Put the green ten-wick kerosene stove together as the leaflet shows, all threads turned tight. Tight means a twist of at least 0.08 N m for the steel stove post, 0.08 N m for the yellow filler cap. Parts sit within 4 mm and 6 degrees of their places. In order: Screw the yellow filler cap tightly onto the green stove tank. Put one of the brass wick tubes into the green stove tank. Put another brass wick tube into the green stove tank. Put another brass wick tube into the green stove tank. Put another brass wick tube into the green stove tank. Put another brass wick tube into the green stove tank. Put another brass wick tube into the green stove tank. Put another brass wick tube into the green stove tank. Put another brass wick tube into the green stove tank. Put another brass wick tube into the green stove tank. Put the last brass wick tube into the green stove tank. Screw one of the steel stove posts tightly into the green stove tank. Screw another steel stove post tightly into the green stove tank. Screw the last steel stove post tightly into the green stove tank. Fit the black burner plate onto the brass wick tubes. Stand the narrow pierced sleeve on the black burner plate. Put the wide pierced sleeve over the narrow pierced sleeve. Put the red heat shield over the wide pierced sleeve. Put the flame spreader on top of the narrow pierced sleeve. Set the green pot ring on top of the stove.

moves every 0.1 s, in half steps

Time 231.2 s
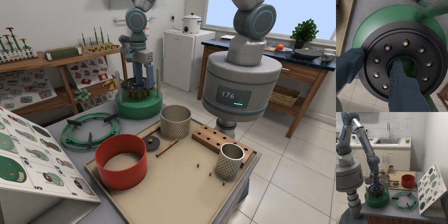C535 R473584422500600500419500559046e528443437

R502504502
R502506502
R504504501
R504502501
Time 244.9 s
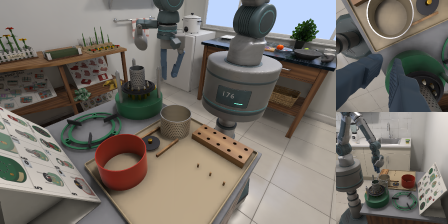C535 R504567401500600501401500488017e555428432

R586534432498486500500
R587538434498488498500
R578550440498488498500
R562570451498490498500
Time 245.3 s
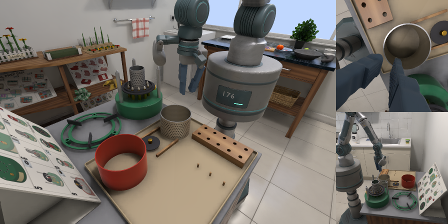C535 R520577388499600500402499479017e557430422

R543574469
R522562485498498498500
R509538496
R504516501
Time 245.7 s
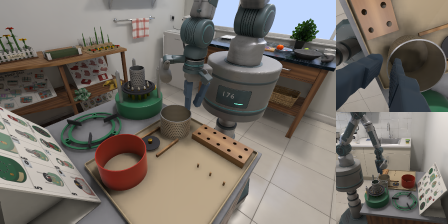C535 R524588385500600500402500478017e552437412

hold
R502498502500500500500
hold
hold
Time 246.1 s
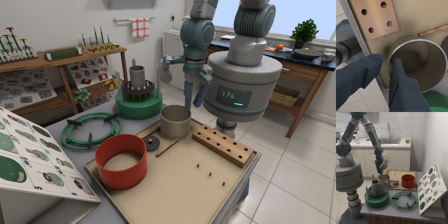C535 R524588385500600500403500478017e551437412

R502514502
R502530502
R502546502
R502548502
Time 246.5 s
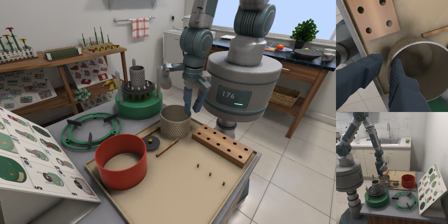C535 R524595385500600500402500478017e548441409

R505538503
R507522503
R507508503
hold
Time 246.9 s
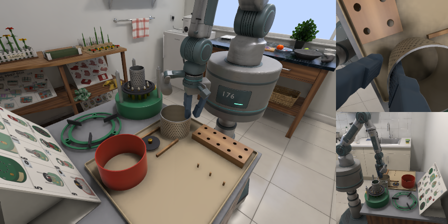C535 R525600385500600500402500478017e544445405

hold
R502498502500500500483
hold
hold
hold
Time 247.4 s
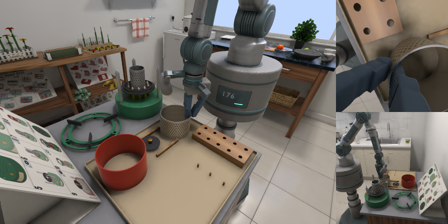C535 R525600385500600500402500478003e544445405

hold
hold
R502494502
R502480502
R502460500
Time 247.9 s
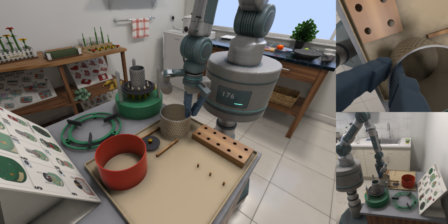C535 R525598385501600500402500478003e545444406

R502428500
R502402502
R502388502
R500386502
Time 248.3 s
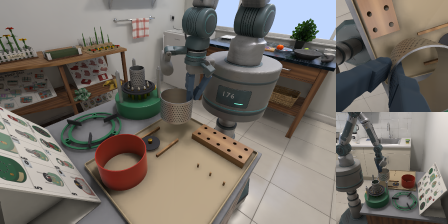C535 R525581385500600500402500478003e556433417

R495388505
R487390515
R471400530
R456412546
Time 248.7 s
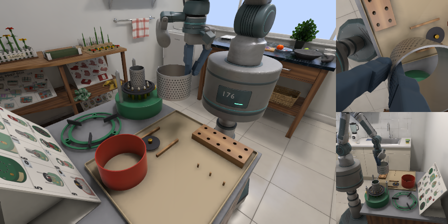C535 R522559388500600499403500478003e569424431

R443430560
R432444569
R429454573
R428458576
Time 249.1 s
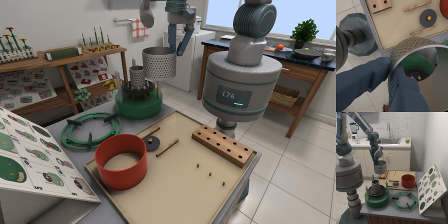C535 R507546403501600499403501478003e571422440

R426460578
R426462578
R426468578
R428482578
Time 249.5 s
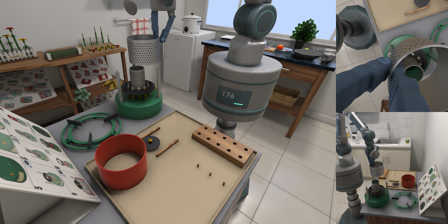C535 R494540417501600499403501478003e567422444

R438520568
R451560553
R474590532
R491598514
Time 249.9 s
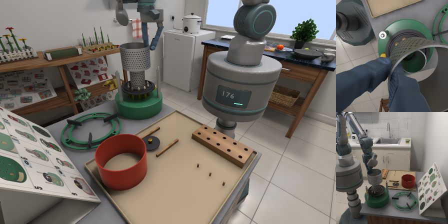C535 R483552428501600500402501478003e555426445

R501580504
R502554500
R504524501
R504506501
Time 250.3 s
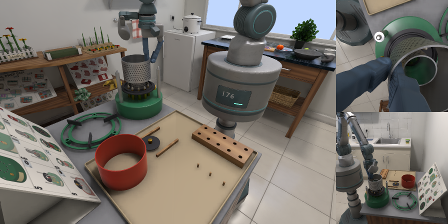C535 R483562428501600500403501478003e547430443

hold
hold
R502510500
R502522500
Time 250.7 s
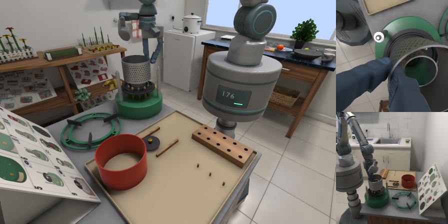C535 R483564428500600500402500478003e547430443

R502530502
R502530502498500502500
R504526501
R504520501
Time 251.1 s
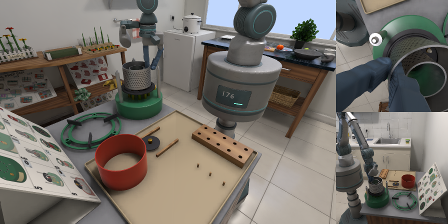C535 R483570428500600499402500478003e543433442

R504516501
R502512502
R502506502
hold
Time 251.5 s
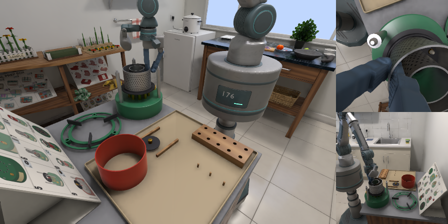C535 R483573428500600500403499478003e541434441

hold
R502500500500500500510
R502500500500500500506
hold
hold
